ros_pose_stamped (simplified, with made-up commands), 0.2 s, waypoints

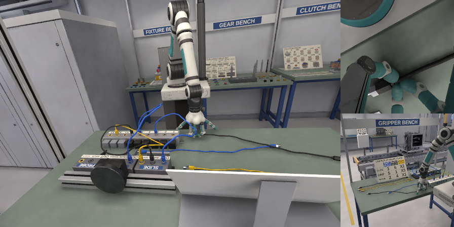R 418 105 1, 0 0 -100, 100 9 0, 5, tips 0 -10 134, 113 -37 129, 7 9 135, -6 8 134, -113 -36 129. Base. Camera 1152 87 473, -90 -14 -41, -10 99 -11
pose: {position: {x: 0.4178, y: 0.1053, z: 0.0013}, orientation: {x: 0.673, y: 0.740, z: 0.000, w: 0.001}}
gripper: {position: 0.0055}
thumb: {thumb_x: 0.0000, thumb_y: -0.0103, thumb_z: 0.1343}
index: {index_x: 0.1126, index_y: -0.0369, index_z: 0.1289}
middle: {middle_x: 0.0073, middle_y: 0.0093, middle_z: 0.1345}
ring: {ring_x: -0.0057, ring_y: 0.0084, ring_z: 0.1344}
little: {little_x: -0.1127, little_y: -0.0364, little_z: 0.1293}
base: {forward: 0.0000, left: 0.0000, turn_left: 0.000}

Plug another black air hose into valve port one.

pose: {position: {x: 0.4169, y: 0.1048, z: -0.0007}, orientation: {x: 0.673, y: 0.740, z: -0.002, w: 0.000}}
gripper: {position: 0.0000}
thumb: {thumb_x: 0.0000, thumb_y: -0.0097, thumb_z: 0.1327}
index: {index_x: 0.1133, index_y: -0.0364, index_z: 0.1287}
middle: {middle_x: 0.0063, middle_y: 0.0085, middle_z: 0.1329}
ring: {ring_x: -0.0007, ring_y: 0.0014, ring_z: 0.1344}
little: {little_x: -0.1121, little_y: -0.0362, little_z: 0.1290}
